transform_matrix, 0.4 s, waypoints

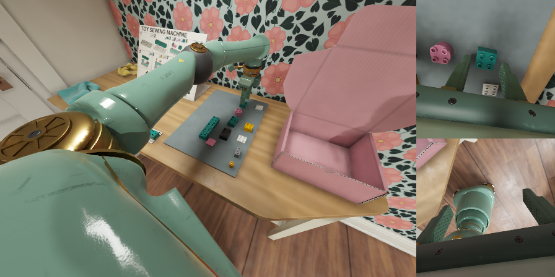R 457 -227 229, 0 0 -100, 0 -100 0, 110. L 673 378 49, 0 0 -100, 97 26 0, 46. Base. Head 49 49. Camera 159 59 424, 43 50 -75, 75 -66 0
right matrix: 1.000 0.000 -0.001 0.457 0.000 -1.000 0.000 -0.227 -0.001 0.000 -1.000 0.229; gripper: 0.110
left matrix: -0.260 0.966 0.003 0.673 0.966 0.260 -0.001 0.378 -0.001 0.003 -1.000 0.049; gripper: 0.046
base: 0.000 0.000 0.000
head: 0.851 0.851

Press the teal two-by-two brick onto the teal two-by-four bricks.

left matrix: -0.260 0.966 0.007 0.673 0.966 0.260 0.001 0.378 -0.001 0.007 -1.000 0.026
